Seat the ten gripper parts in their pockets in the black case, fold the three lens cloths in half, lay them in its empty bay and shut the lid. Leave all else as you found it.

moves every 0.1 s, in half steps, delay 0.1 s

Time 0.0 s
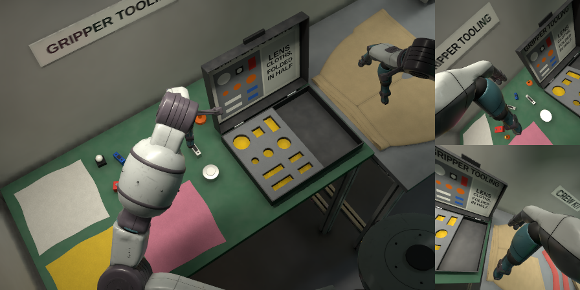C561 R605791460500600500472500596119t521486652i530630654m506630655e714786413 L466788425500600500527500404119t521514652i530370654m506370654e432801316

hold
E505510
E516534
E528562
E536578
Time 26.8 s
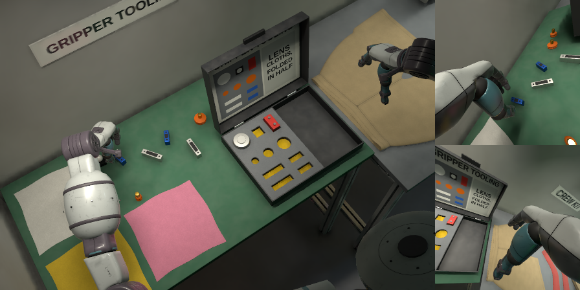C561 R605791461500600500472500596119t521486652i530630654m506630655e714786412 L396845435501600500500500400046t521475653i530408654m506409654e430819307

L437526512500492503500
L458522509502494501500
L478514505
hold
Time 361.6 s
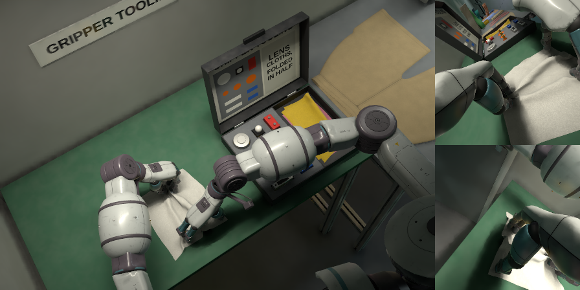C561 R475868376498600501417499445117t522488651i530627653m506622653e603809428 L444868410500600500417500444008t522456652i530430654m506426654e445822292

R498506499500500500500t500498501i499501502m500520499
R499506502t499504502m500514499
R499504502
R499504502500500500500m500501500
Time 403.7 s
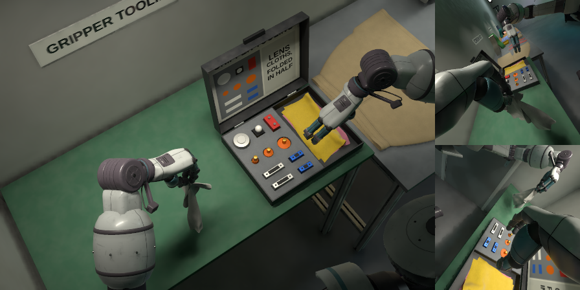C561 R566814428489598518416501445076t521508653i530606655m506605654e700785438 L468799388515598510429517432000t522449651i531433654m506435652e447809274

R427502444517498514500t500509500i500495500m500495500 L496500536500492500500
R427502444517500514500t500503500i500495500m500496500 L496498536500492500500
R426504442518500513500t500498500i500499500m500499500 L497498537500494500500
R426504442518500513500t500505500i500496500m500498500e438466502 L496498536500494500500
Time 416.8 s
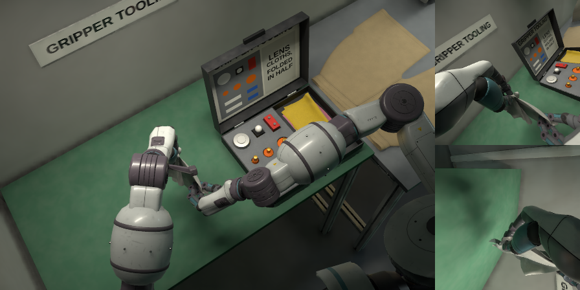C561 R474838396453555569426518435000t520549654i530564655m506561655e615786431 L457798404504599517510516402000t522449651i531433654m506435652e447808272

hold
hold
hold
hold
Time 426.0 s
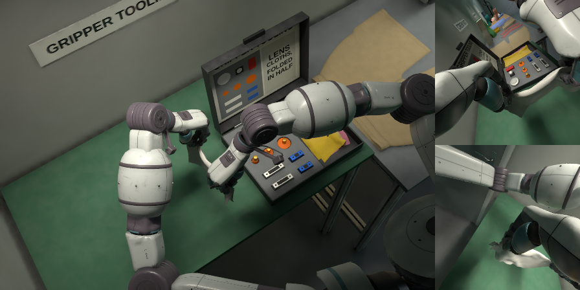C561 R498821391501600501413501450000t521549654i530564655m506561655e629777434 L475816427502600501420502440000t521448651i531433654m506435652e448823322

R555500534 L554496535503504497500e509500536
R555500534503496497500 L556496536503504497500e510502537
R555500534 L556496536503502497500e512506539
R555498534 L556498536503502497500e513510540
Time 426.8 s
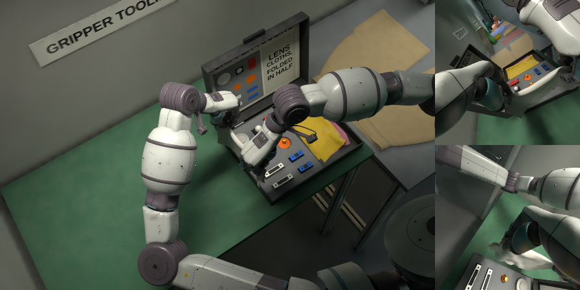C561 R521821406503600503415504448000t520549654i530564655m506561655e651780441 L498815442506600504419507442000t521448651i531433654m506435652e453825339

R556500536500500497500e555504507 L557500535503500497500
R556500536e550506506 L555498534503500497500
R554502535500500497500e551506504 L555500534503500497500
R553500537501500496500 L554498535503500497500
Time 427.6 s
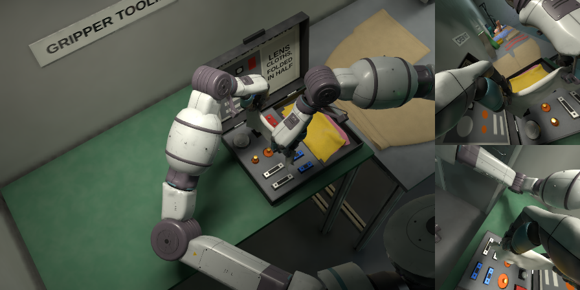C561 R546821422506600504415507448000t520549654i530564655m506561655e673784442 L523815458511599506419512442000t521449651i531433654m506435652e461827356

R554498535501500496500 L554498535503500497500
R554502535 L554502535503500497500
R553502537503500497500 L556502536504500495500
R556504539e549508494 L556502536
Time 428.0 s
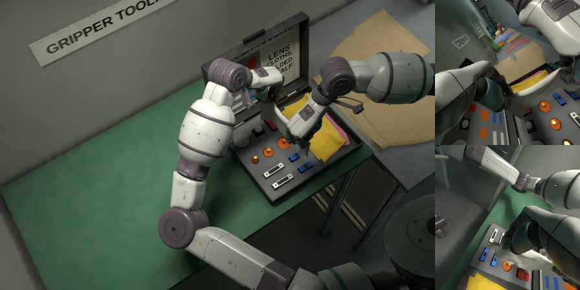C561 R557821429507600505415509448000t520549654i530564655m506561655e683786442 L534815466513599508419515443000t521449651i531433654m506435652e466827364

R556502536e546500492 L557502535503500497500
R557502535500500497500 L557502535504500498500
R555504534501500496500 L554506535503500497500
R554506535 L554506535504500495500
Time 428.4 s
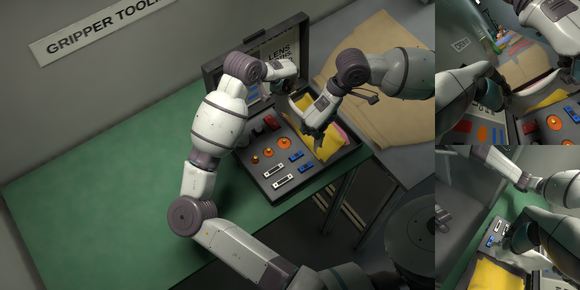C561 R568822436508599506415510448000t520549654i530564655m506561655e694787440 L545816472514599509420517443000t521449651i531433654m506435652e473827372

R554506535503500497500 L556506536504500495500
R554506535e542506488 L554508535e527500530
R554506535e539502488 L555506534503500497500e528496532
R553508534501500496500 L553508534504500495500
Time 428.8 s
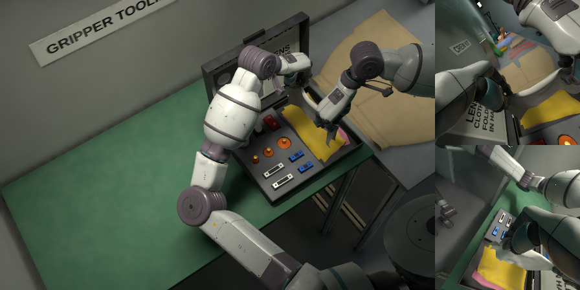C561 R579823443510599507415512448000t520549654i530564655m506561655e703789438 L556817480517598511420520443000t521449651i531433654m506435652e479828379

R551512535 L551510535
R550516534501500496500 L550516534504500495500
R550522534503500497500e533508489 L551522533
R547526531504500495500 L548530530504498495500
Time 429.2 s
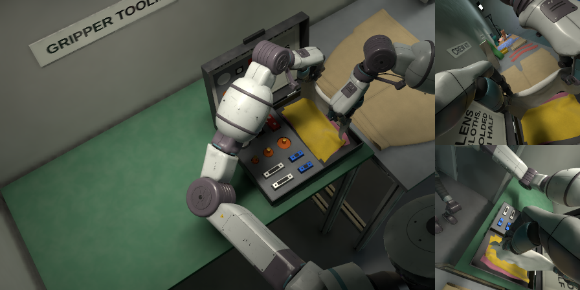C561 R590826451512599508416514448000t520549654i530564655m506561655e710792436 L567819487520597512421523444000t521449651i531433654m506435652e486830385

R536524525 L538526524
R524518518503500497500 L523520517
R512510507 L512508507
L504502501501500498500
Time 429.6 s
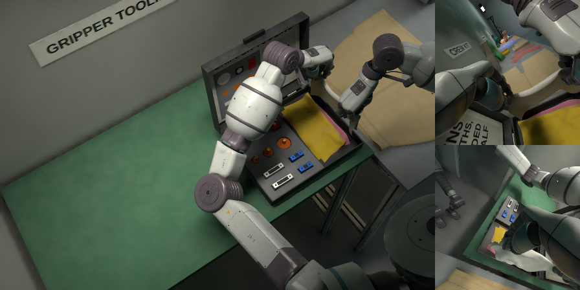C561 R597831456514599510416517448000t520549654i530564655m506561655e714794435 L574825492521597514421525443000t521449651i531433654m506435652e489833388

hold
hold
hold
hold
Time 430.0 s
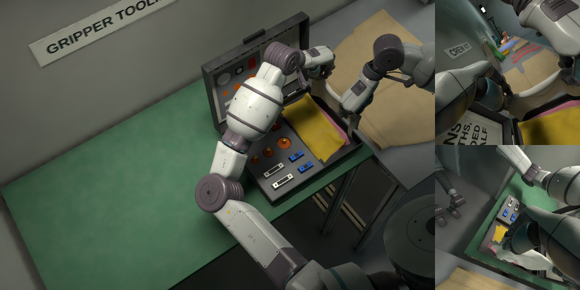C561 R597831455514598510416517448000t520549654i530564655m506561655e714794435 L574824492522597514422526444000t521449651i531433654m506435652e489833388

hold
hold
hold
hold
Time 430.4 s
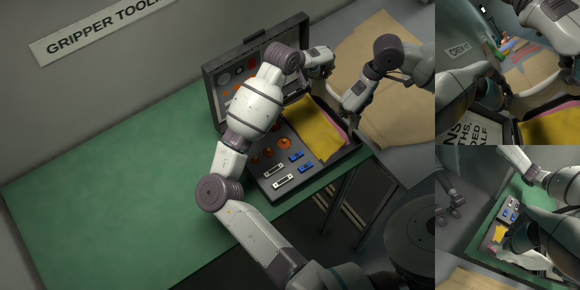C561 R597831455514598510416517448000t520549654i530564655m506561655e714794435 L574824492522597514422526444000t521449651i531433654m506435652e489833388

hold
hold
hold
hold
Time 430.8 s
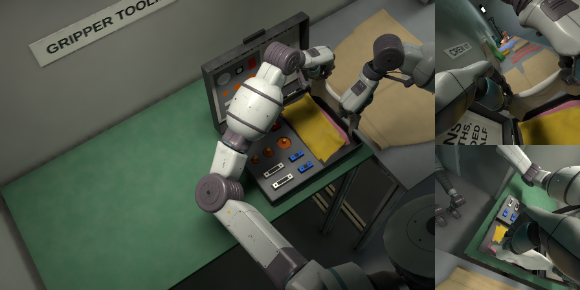C561 R597831455514598510416517448000t520549654i530564655m506561655e714794435 L574824492522597514422526444000t521449651i531433654m506435652e489833388

hold
Le488478495
Le476456488
Le470444483
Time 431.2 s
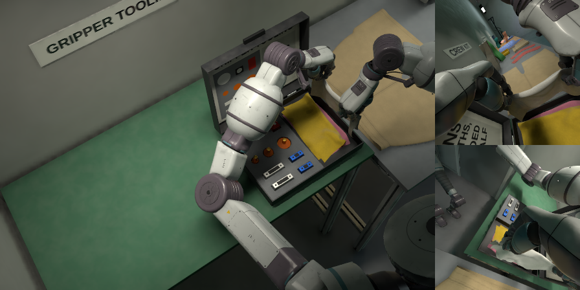C561 R597831455514599510416517448000t520549654i530564655m506561655e714794435 L574824492521597514422526444000t521449651i531433654m506435652e487828387

Le473440485
Le474440484
L499500502e479442485
L499500502e483442486
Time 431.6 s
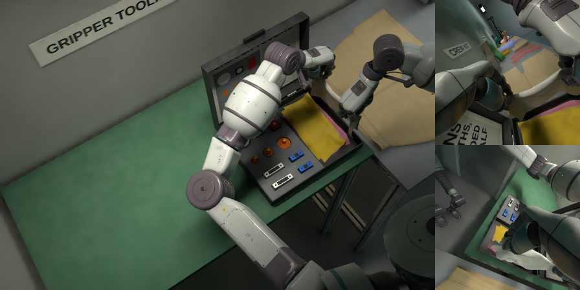C561 R597831455514599510416517448000t520549654i530564655m506561655e714794435 L575824492521597514421525444000t521449651i531433654m506435652e482816383

Le484444484
hold
L498500499e497484497
hold
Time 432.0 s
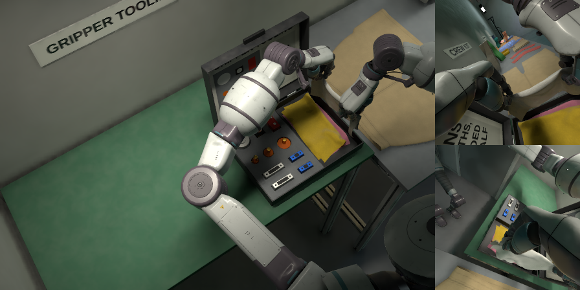C561 R598831455514598510416517448000t520549654i530564655m506562655e714794435 L574824492521597514421526444000t521449651i531433654m506435652e480808382

hold
L500500500
hold
hold
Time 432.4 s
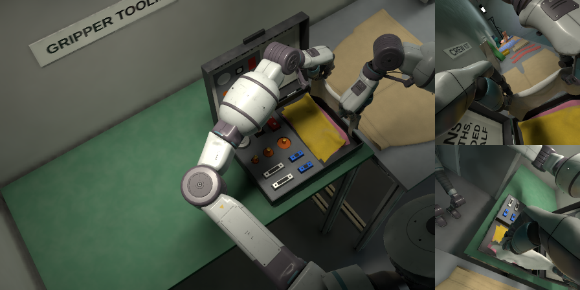C561 R597831455514598510416517448000t520549654i530564655m506562655e714794435 L574824492521597514421526444000t521449651i531433654m506435652e480808381

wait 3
R494504498 L496504499
R488510495 L491508498
R484512494 L488512495
R484512494 L488512495
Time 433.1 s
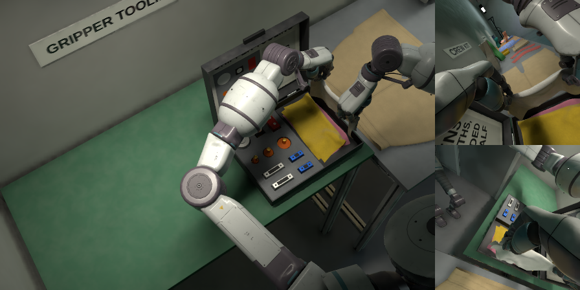C561 R596832455514598510416517448000t520549654i530564655m506562655e712794436 L573826491521597514421526444000t521449651i531433654m506435652e479809380

R485512493 L488510495
R488512493 L490510497
R494514495 L496512499
R498518499e500502500 L500514500
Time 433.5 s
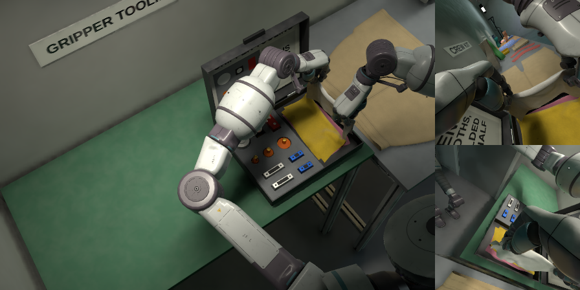C561 R593835453514598510416517448000t520549654i530564655m506562655e711795436 L571828491522597514422526444000t521449651i531433654m506435652e477811379

R502520501 L503514500
R503520503 L502512501
R503522503 L502516501
R502518501 L502514501
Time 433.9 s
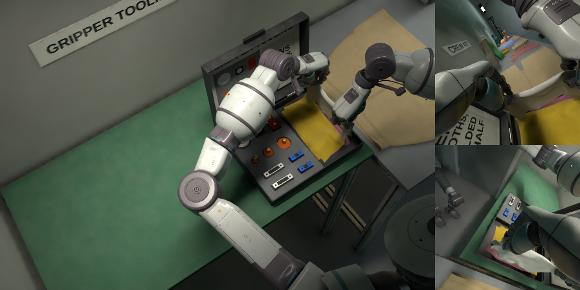C561 R593839454514598510416517448000t520549654i530564655m506562655e712797436 L571831491521597514421526444000t521449651i531433654m506435652e478812379

R495512496 L495512496
R488508493 L488506493
R485506490 L483502489
R483508489 L482504490
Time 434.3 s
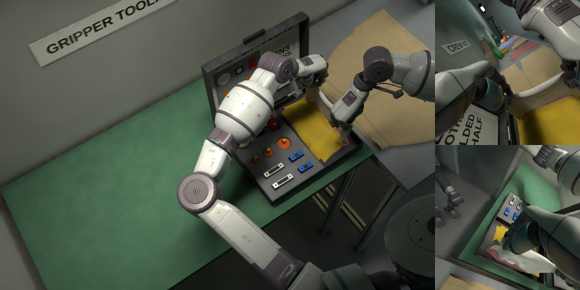C561 R592841452514598510416517448000t520549654i530564655m506562655e710798437 L569833490521597514421526444000t521449651i531433654m506435652e476813377

R485508490 L482506490
R485508490e489494504 L485508490
R485506490 L483508489e486500486
R485504490 L483508489
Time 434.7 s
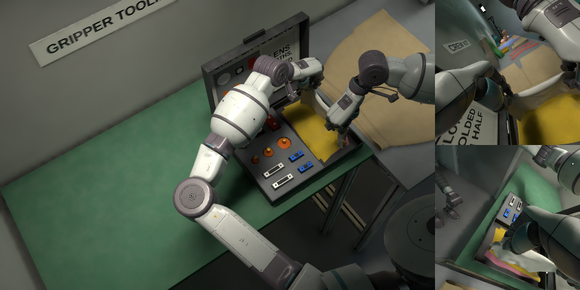C561 R588843450514598510416517448000t520549654i530564655m506562655e708797438 L566835487521597514421526444000t521449651i531433654m506435652e473815375

R490500494
L498502496
hold
hold
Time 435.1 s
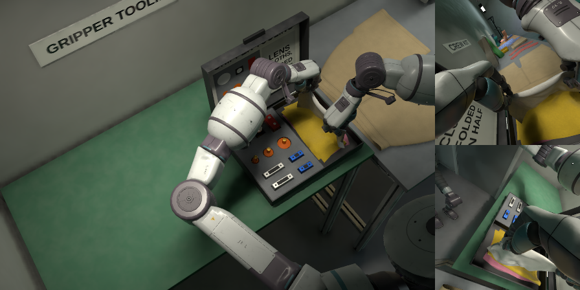C561 R587843449514598510416517448000t520549654i530564655m506562655e707797438 L565835486522597514422526444000t521449651i531433654m506435652e472814373

hold
hold
hold
hold
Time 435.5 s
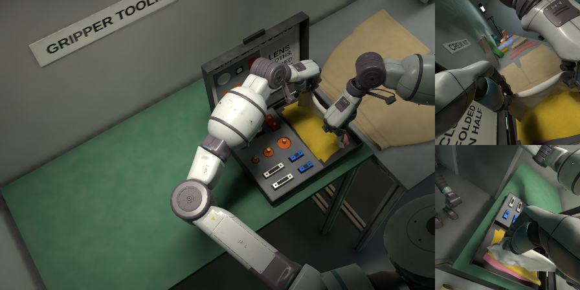C561 R587843449514598510416517448000t520549654i530564655m506562655e707797438 L565835486521597514421526444000t521449651i531433654m506435652e472814373

hold
hold
hold
R503490503 L502492501
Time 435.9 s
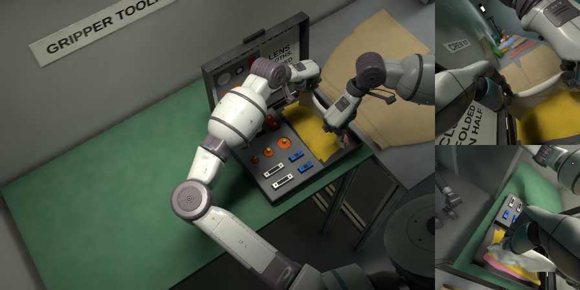C561 R587843450514598510416517448000t520549654i530564655m506562655e707797438 L565835486521597514421526444000t521449651i531433654m506435652e472814373

R507482504 L505484504
R509476505 L506478505
R509478505 L509478505
R514484509 L512482507
